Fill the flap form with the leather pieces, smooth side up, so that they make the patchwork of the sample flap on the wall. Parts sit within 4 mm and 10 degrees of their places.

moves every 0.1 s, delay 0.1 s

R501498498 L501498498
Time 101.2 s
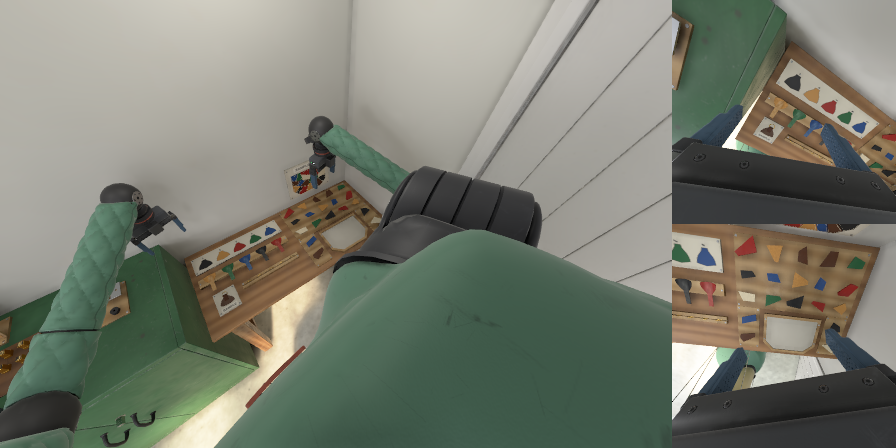C553 R489658429500600500556500583110e593639365 L352670359500600500556500583110e371631235

L502498496
L503498492
L507499481
L513498467
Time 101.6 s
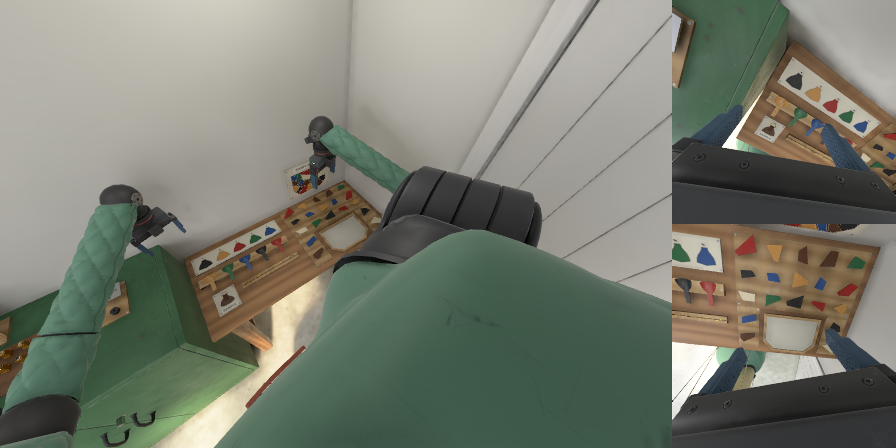C553 R489658429500600500556500583110e593639365 L353670357500600500556500583110e371632233

R500498498 L516499457
L517499456
L514499465
L509499479
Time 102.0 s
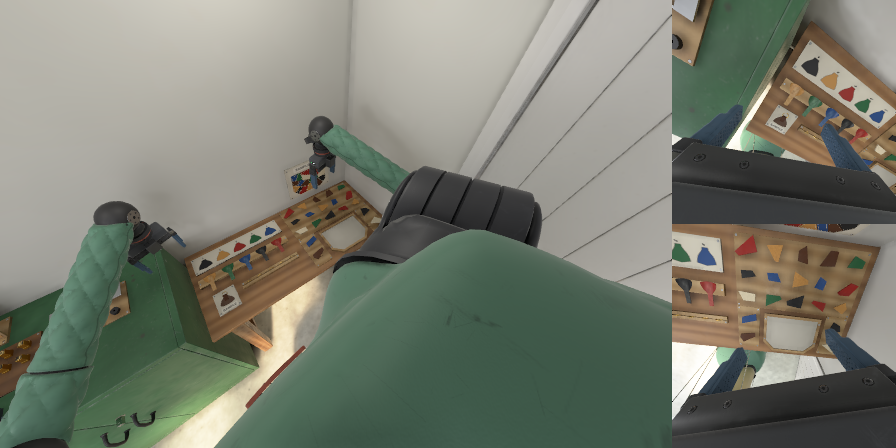C553 R489658429500600500556500583110e593639366 L360670341500600500556500583110e370639218

L504499490
L502499497
hold
hold
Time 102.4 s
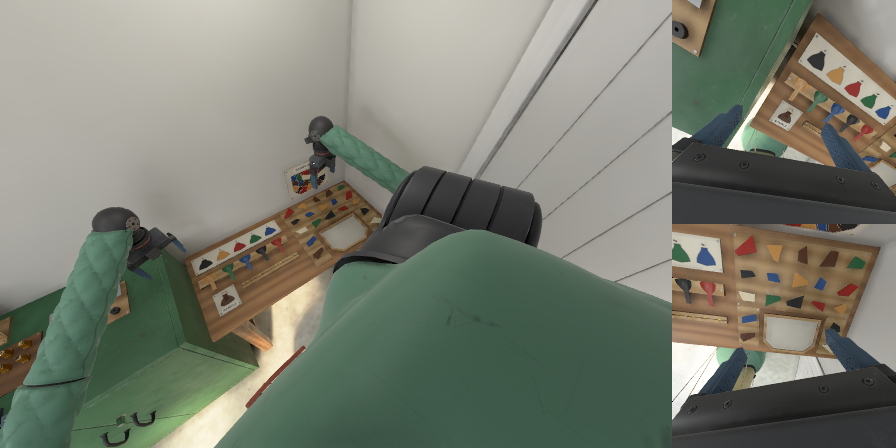C553 R489658430500600500556500583110e593639366 L361670337500600500556500583110e370641214

hold
hold
hold
L501497497
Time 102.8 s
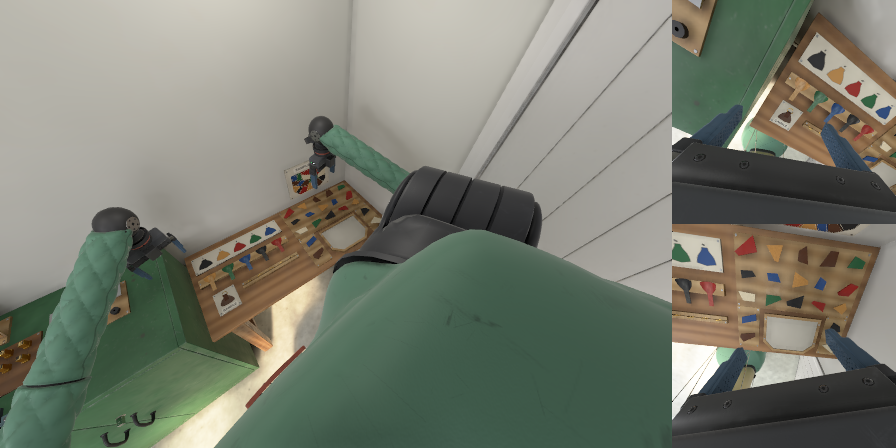C553 R489658429500600500556500583110e593639366 L361670337500600500556500583110e371641214

L501497497
hold
hold
B501501498
B504507488
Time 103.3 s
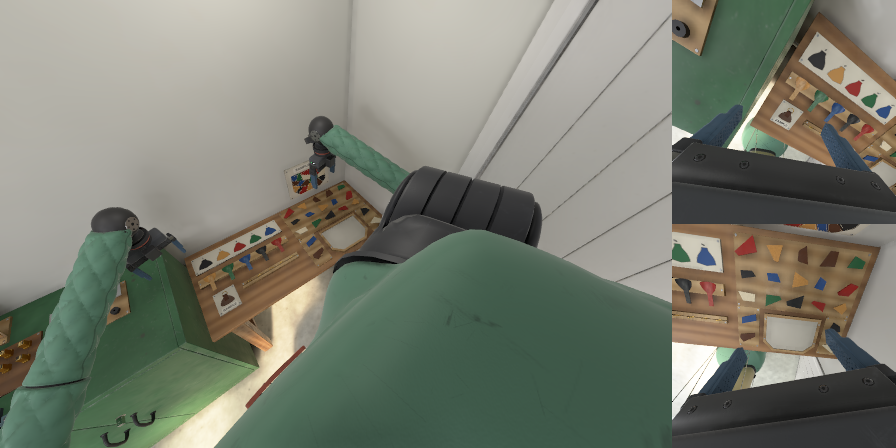C553 R489658429500600500556500583110e593639366 L361669337500600500556500583110e370641213

B510516471
B516524454
B521531442
B523534437
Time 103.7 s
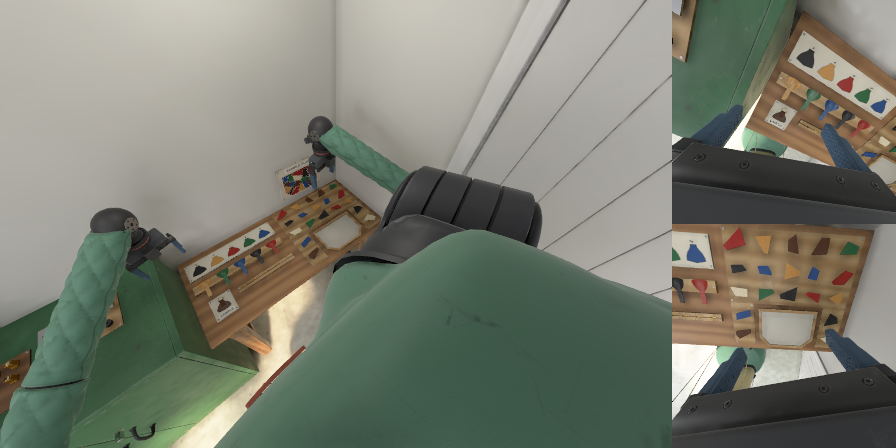C553 R488658429500600500556500583110e591639365 L360669336500600500556500583110e369641212

B523534436
B520530444
B516524455
B510516470
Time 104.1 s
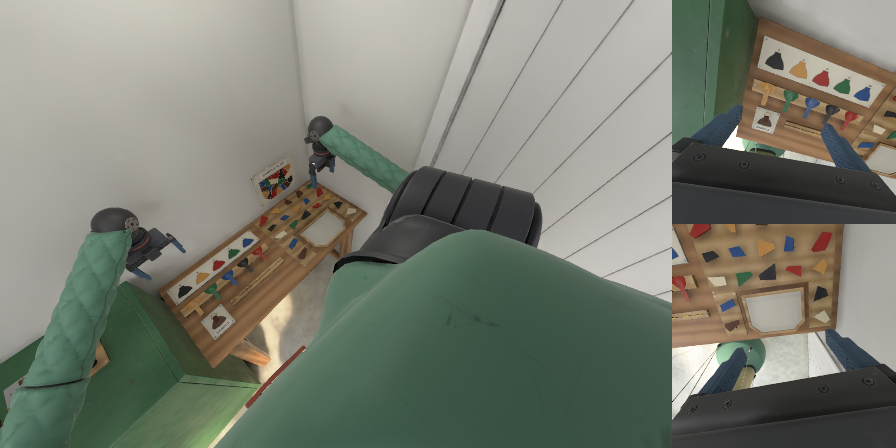C552 R489658430500600500556500583110e594639366 L362670337500600500556500583110e372641214

B504507487
hold
hold
hold
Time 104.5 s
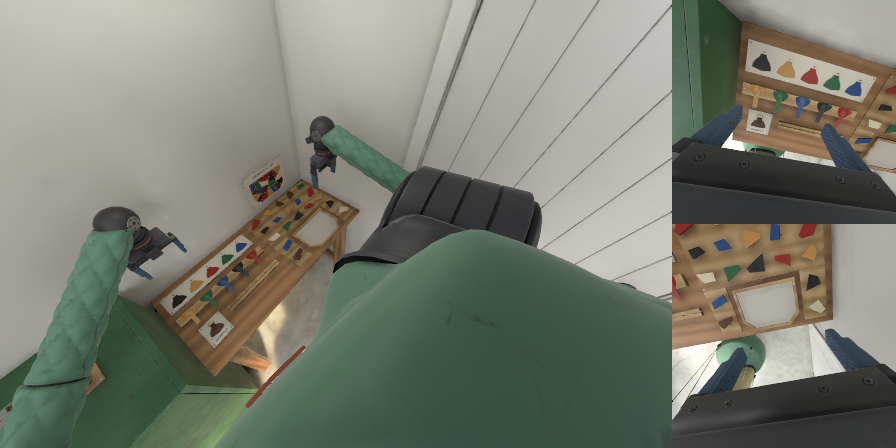C553 R490658430500600500556500583110e594639365 L362669337500600500556500583110e371641214

hold
hold
L499499498
hold
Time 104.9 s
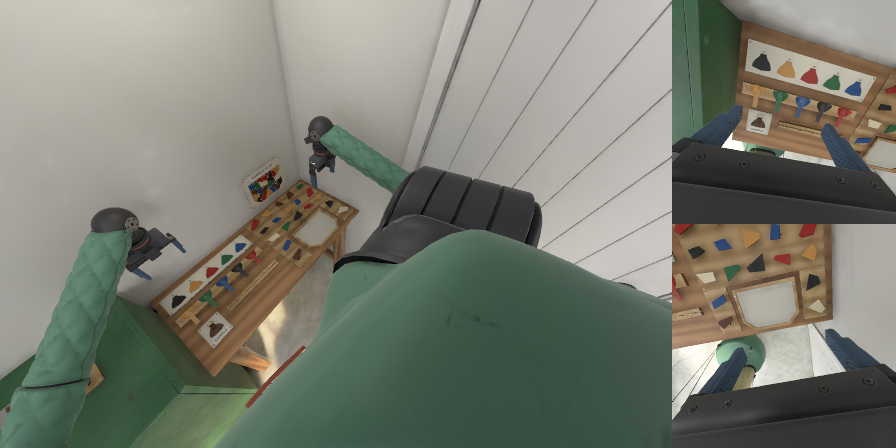C553 R489658429500600500556500583110e592639366 L361669337500600500556500583110e370641213

hold
R501498499500500500460
R500498500500501500460e497495507
R499498502500503500460e499490511
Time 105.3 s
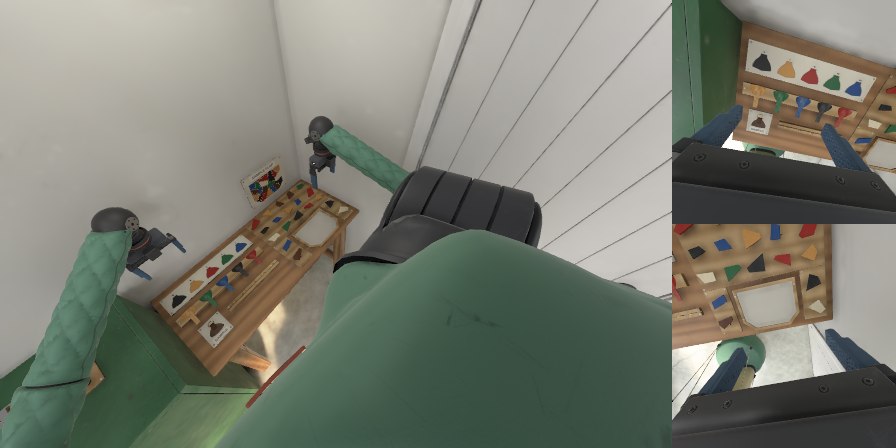C553 R489658430500600500556500583110e593639366 L361669337500600500556500583110e370641213

R496498508500507500460e498486516
R494499514500511500470e496482521
R492500520501515500500e495477525
R491505524501518500500e494473527
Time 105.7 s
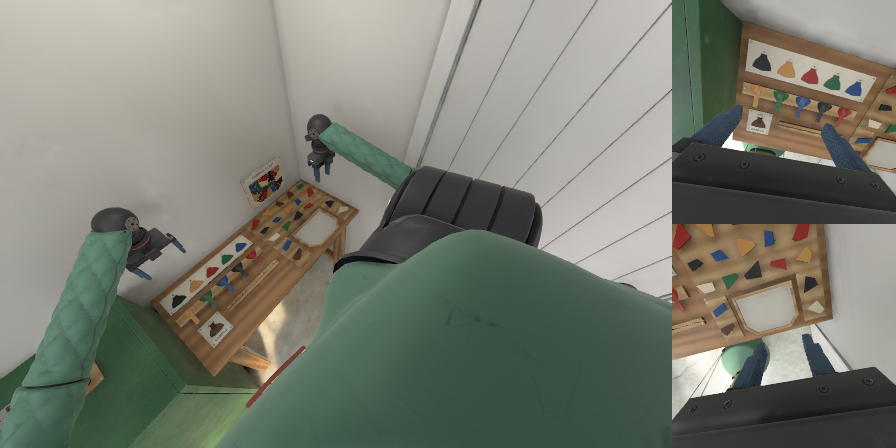C553 R487658433500600499564500577049e593633371 L361669337500600500556500583110e370641213

R491518526500520500500e492476525
R492534525500520501500e483496514
R491549526500520501500
R490557525501519500500 L500498498
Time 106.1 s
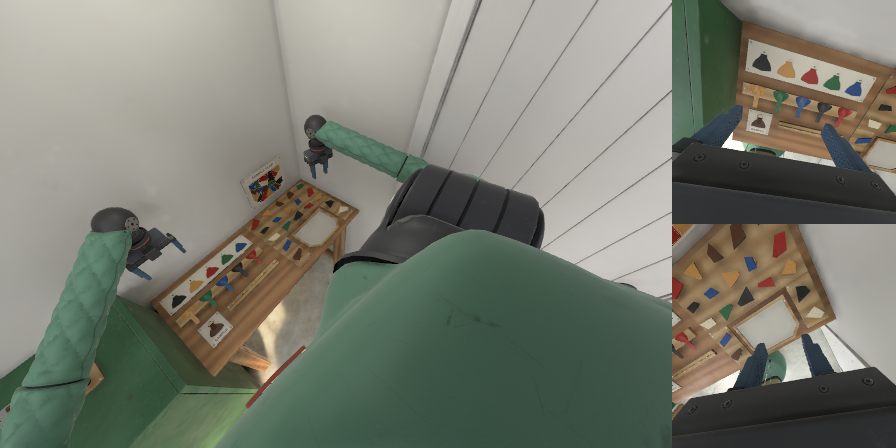C553 R484667445500600499583500556049e591624379 L361669337500600500556500583110e370641213

R490561524501519500500
R490564524501520500500
R490563525501520500500
R490557525501519500500
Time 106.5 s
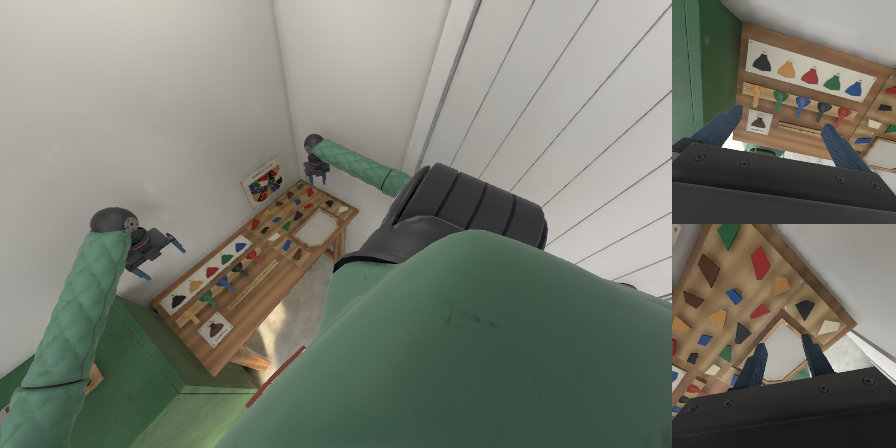C553 R479693457501600499596500528049e578636376 L361669336500600500556500583110e370641213

R490551524501519501500
R490542521501517500500
R492531517501514500500
R494521512501510500500
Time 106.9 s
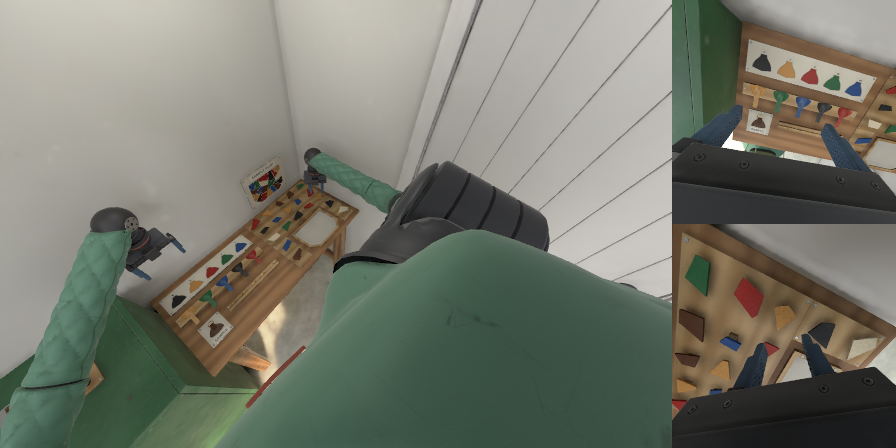C553 R475716468500600499600500501049e561644375 L362669336500600500556500583110e371641213

R497513507501506500500
R498506503501503500500
hold
hold
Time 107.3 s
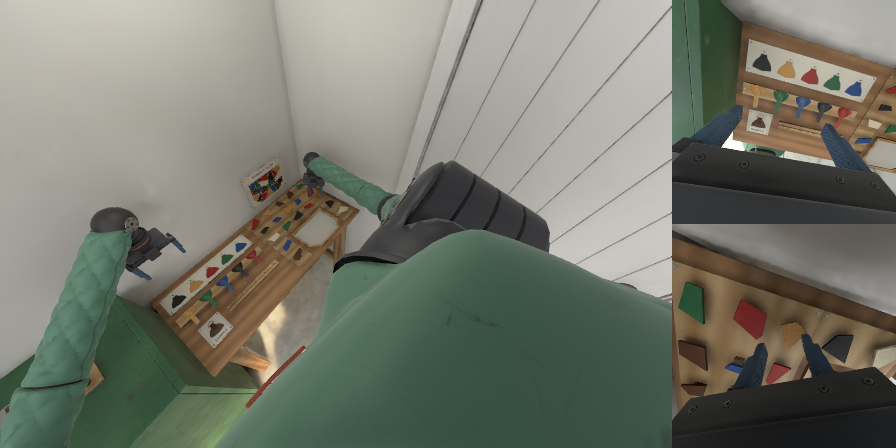C553 R474723472500600499600500490049e554646375 L362669336500600500556500583110e371641212

hold
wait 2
R501496498
R501496497
hold
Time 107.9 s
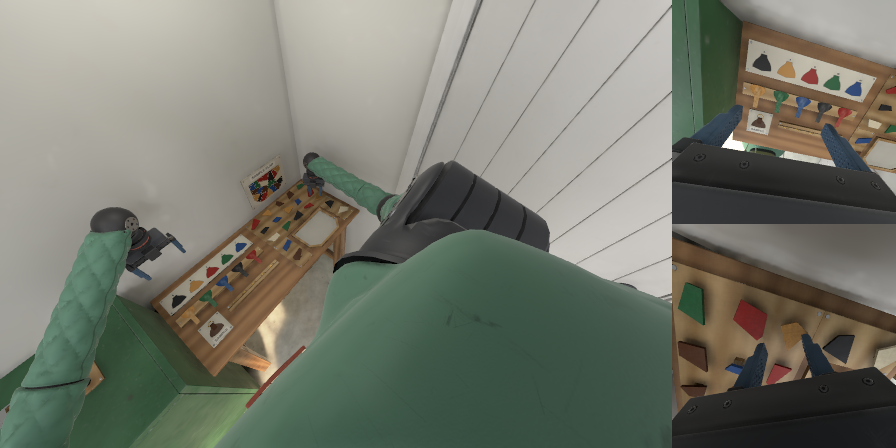C553 R474723472501600500600499490049e554646375 L362669336500600500556500583110e371641213

hold
hold
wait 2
R509503499501501501500
R517508500
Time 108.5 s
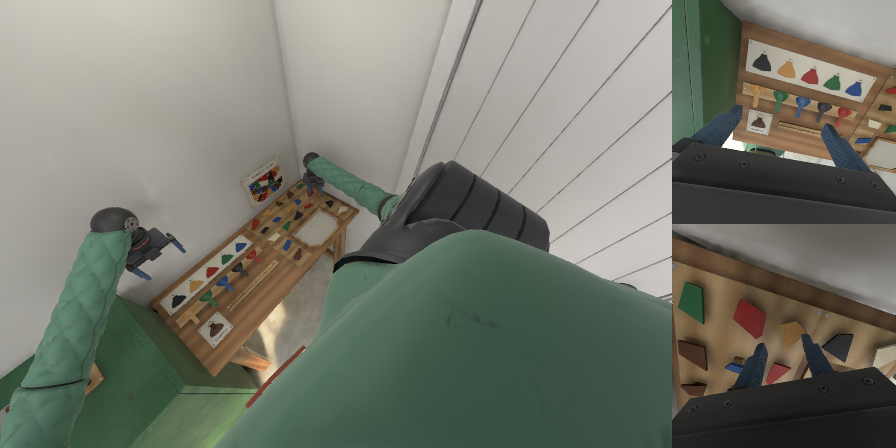C553 R474723472500600500600499490049e554646375 L362669336500600500556500583110e371641213

R515510500
R505508500
R500506498
R499503498
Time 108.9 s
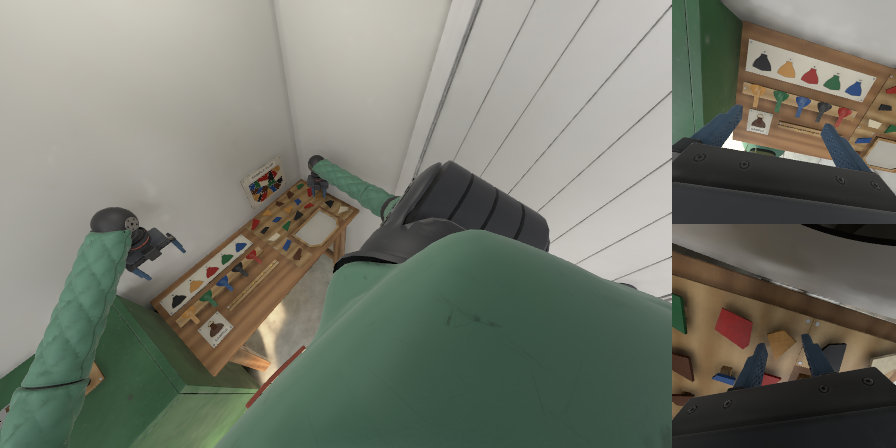C553 R478728472500600500599501489049e556647374 L362669336500600500556500583110e370641213

R500500499
hold
hold
hold
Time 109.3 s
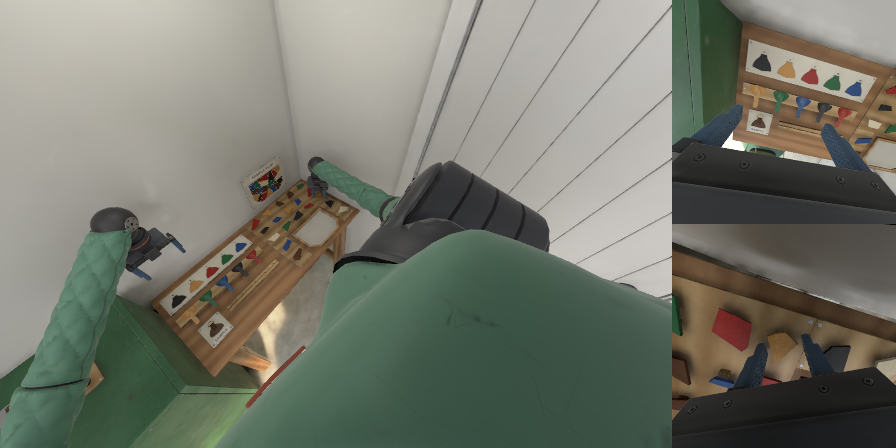C553 R478729472500600500599500489049e556647373 L362669336500600500556500583110e371641213

R501498499500500500486
hold
hold
R500497498
R500496498
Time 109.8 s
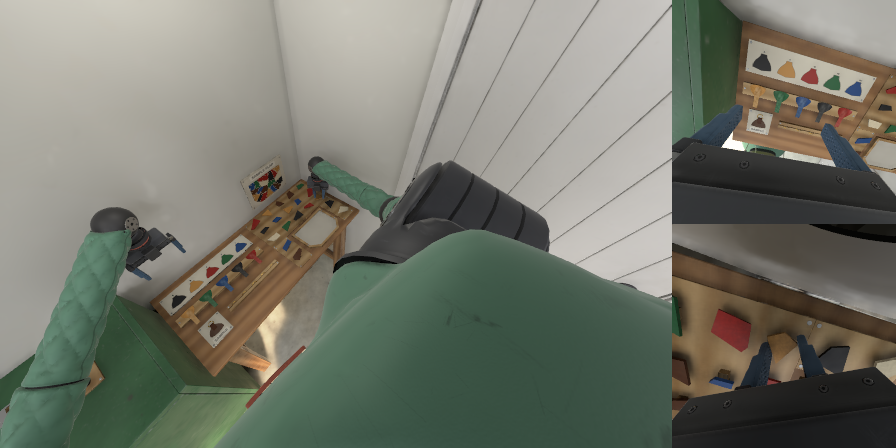C553 R478729472500600500599500489037e555647373 L362669336500600500556500583110e371641213

R501491499
R501485498500501500500
R501482493500503500500
R501483485500507500500
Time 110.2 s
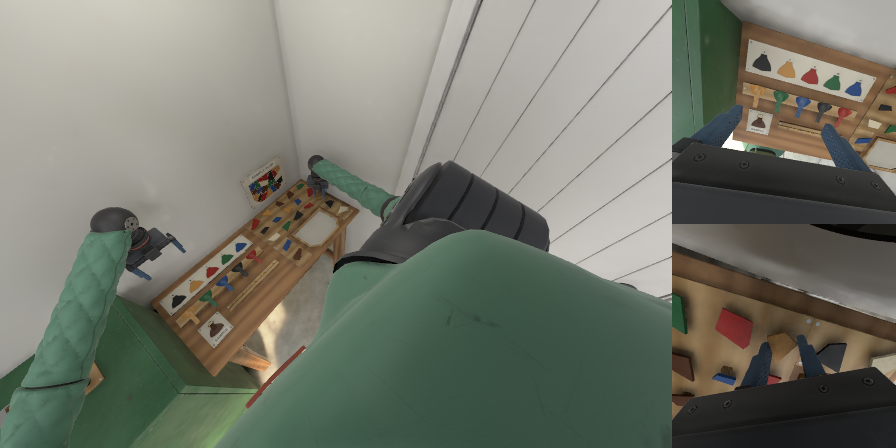C553 R479726472500600500599500489037e557647374 L362669336500600500556500583110e371641213

R503489467500515500500
R505495450500524500500
R506507441500528500500
R505514444500527500500
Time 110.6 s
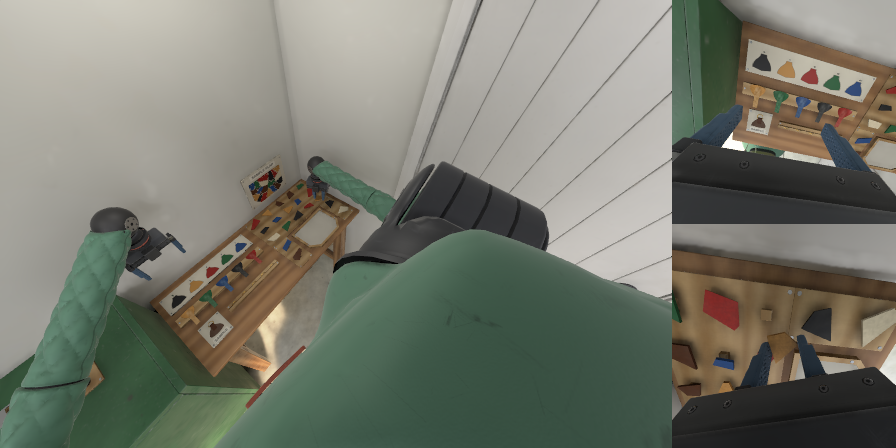C553 R480722459500600501595500468037e565651365 L362669336500600500556500583110e371641212

R503515461499519500500
R502512478499511500500
R501506491
R500502496500501500500
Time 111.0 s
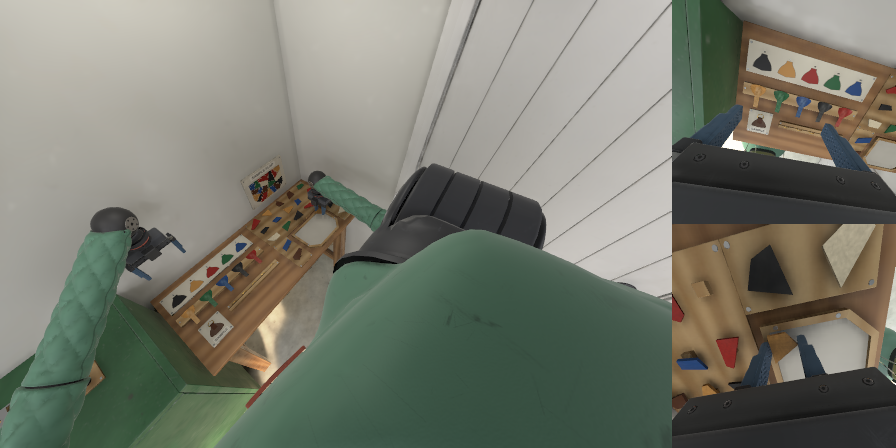C552 R481728444500600500581500442037e569660353 L361669337500600500556500583110e370641214

R500499498
hold
hold
hold
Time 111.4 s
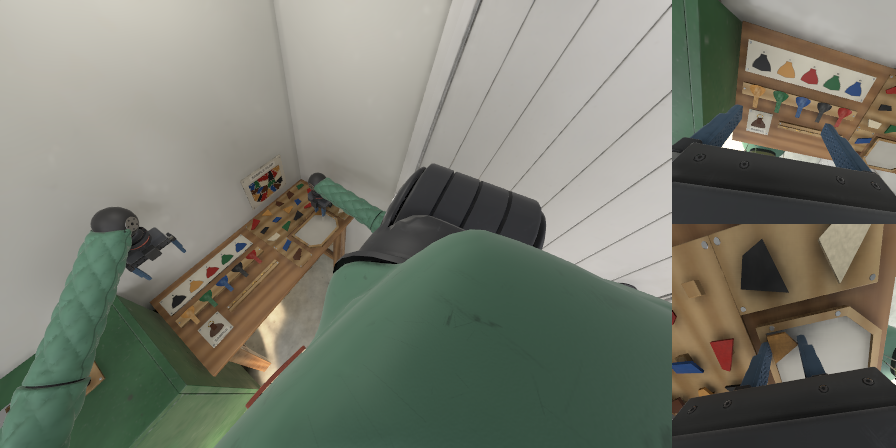C553 R481729442500600500581500441037e570661351 L362669337500600500556500583110e371641213

hold
hold
hold
R500499499
R500499499
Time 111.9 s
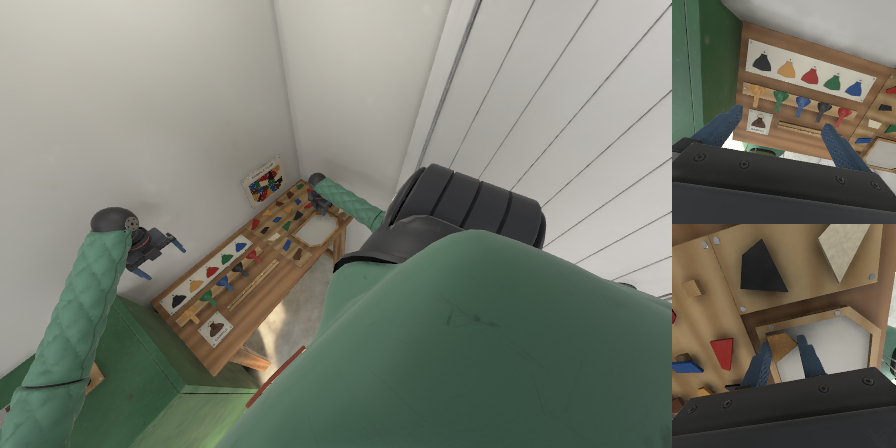C553 R481729442500600500581500441037e570661352 L362669337500600500556500583110e371641213

R500500499
R500501499
R500501499
R499499500
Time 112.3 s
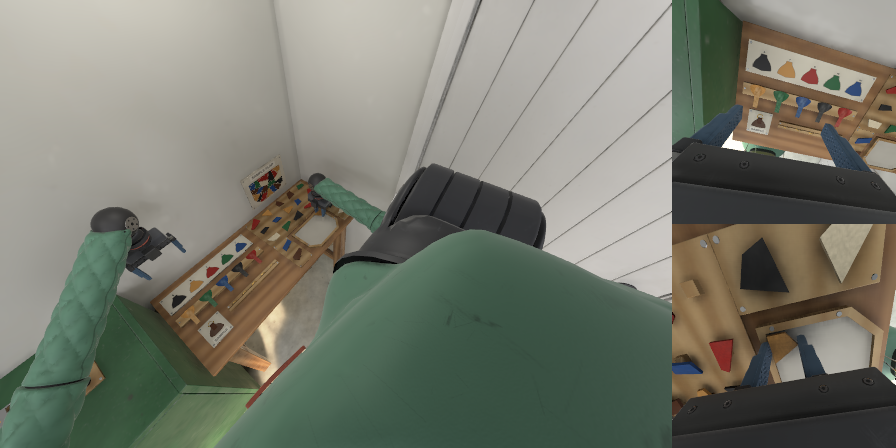C553 R481730443500600500581500441037e569661352 L362669337500600500556500583110e371641213

hold
hold
hold
R501498498500500500504
hold
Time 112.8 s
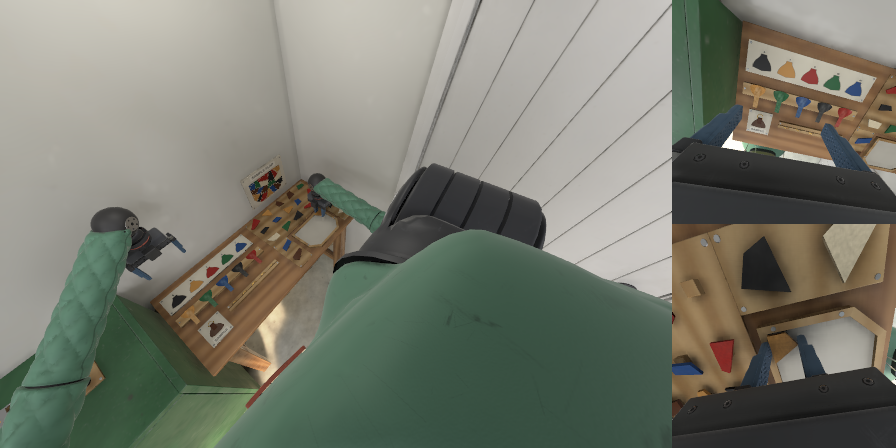C553 R481730443500600500581500441037e569661352 L362669337500600500556500583110e371641213

hold
R500498499
R500495499
R500489499
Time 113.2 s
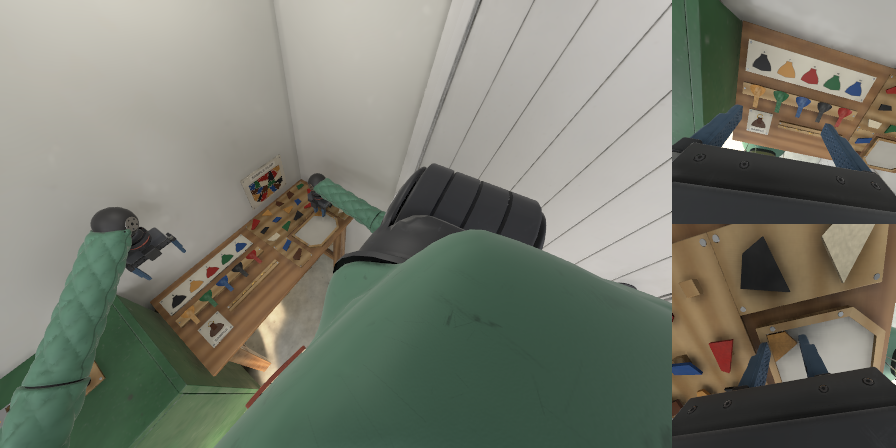C553 R481730443500600500581500441041e569661352 L362669337500600500556500583110e371641213

R501488499
hold
hold
R500498499
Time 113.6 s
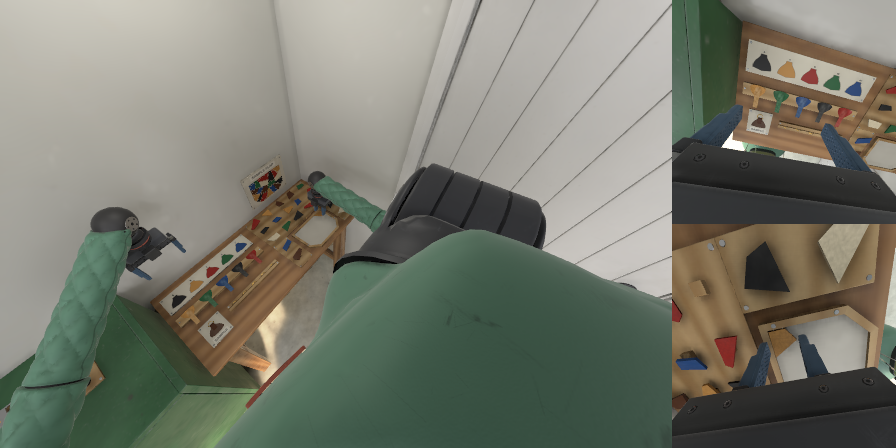C553 R481727443500600500581500441041e569660352 L362669337500600500556500583110e371641213

hold
R503497499500499500518
R509495500500497500500e503494507
R524493504501491500500
R543492509501484500500
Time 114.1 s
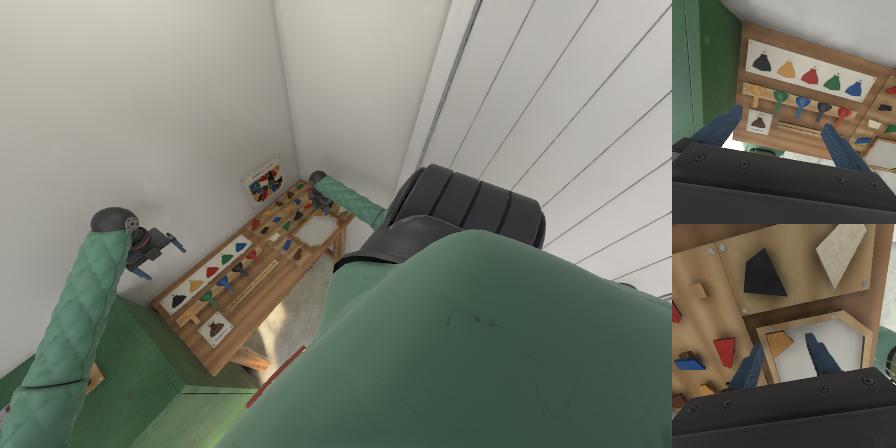C553 R484726443500600500583500444059e572659353 L362669337500600500556500583110e371641213

R556494511500480500500
R559496512500479500500
R551498510500482500500
R531499505500489500500
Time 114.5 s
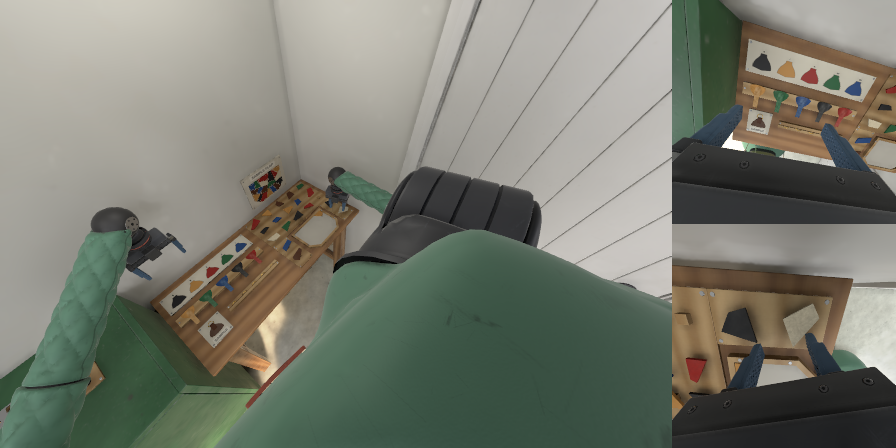C553 R506725449500600501596500471059e589650355 L361669337500600500556500583110e370641213

R513498502500495500500
hold
R501498499
hold
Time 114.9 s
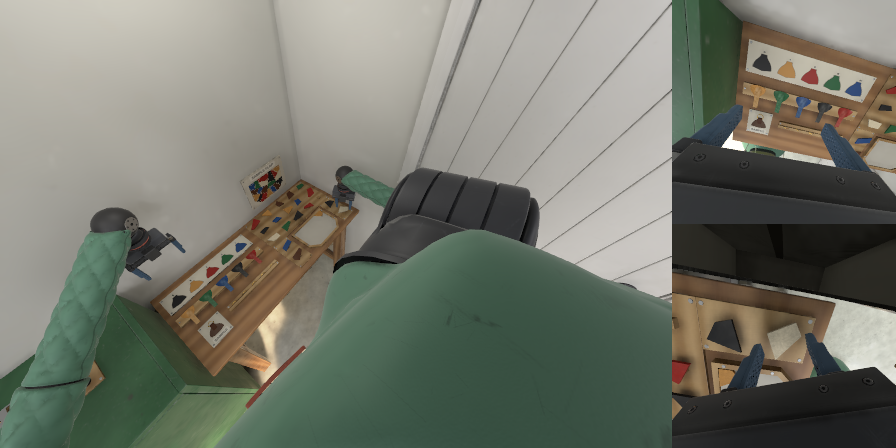C553 R512725450500600500597500478059e594646355 L361669337500600500556500583110e370641213

hold
hold
R500504498
R500510498
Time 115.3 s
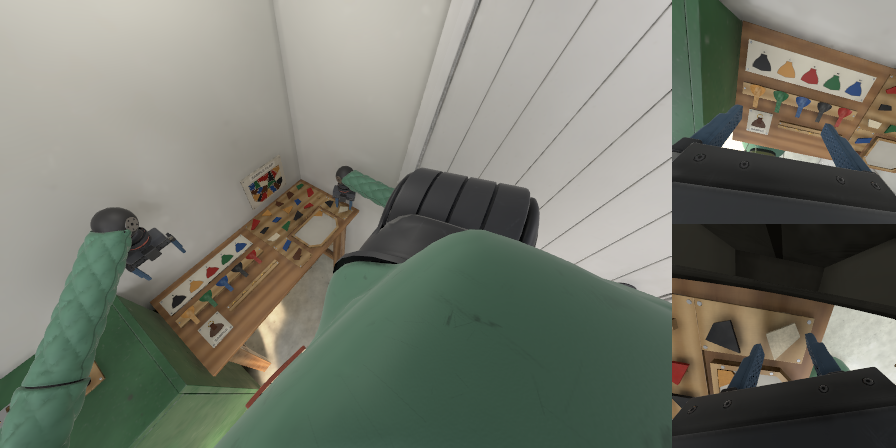C553 R512725450500600500597500478059e594646355 L361669337500600500556500583110e370641213

R500509498
R501504499
R501500499
hold
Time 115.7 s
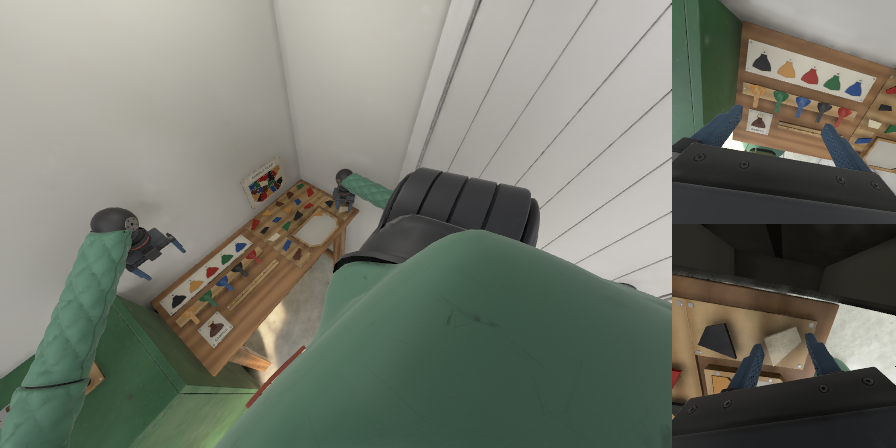C553 R512729450500600500597500478059e593647355 L361669337500600500556500583110e370641213

hold
R500498499500500500487
hold
hold
hold
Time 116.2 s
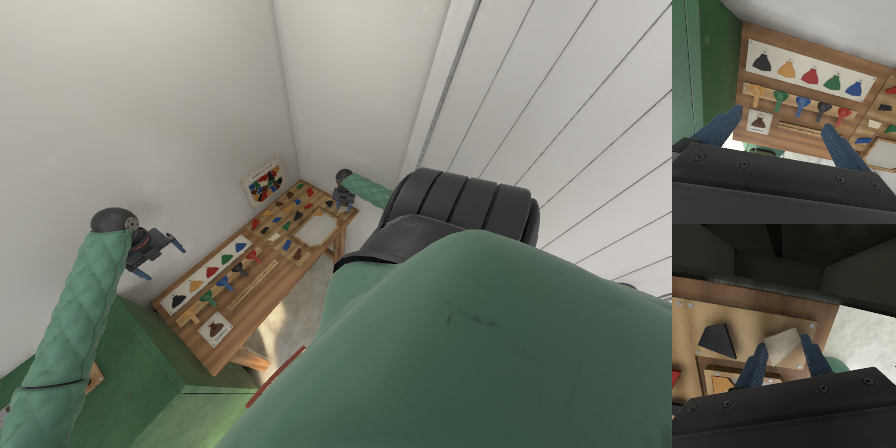C553 R512729450500600500597500478047e593647355 L361669337500600500556500583110e370641213

R500496498
R501491498
R500488498500501500500
R499487498500504500500
